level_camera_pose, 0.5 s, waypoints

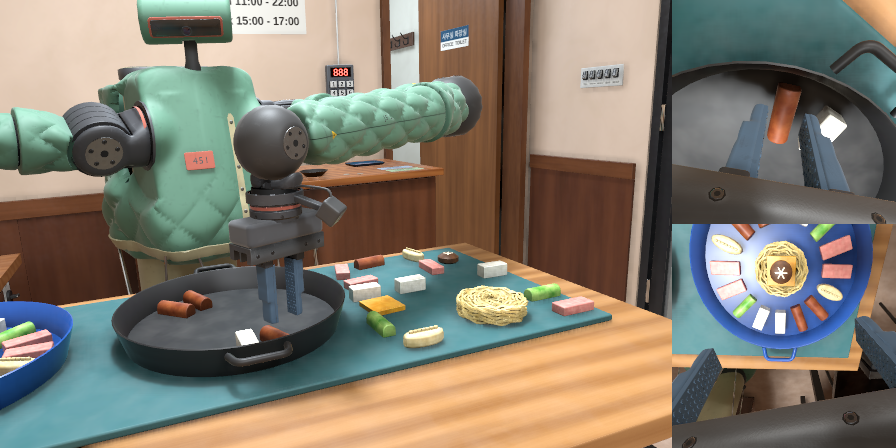R -522 22 608, 0 100 0, -81 0 -58, 110. L -79 245 631, 0 100 0, -74 0 -68, 27. Base. Camera 313, -1 22 98, 100 5 0
R370506402500600500419500442110 L480561408500600500426500432027 B500500500

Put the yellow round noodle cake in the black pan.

R370505402 L502555415500600500427500432105 B500499500
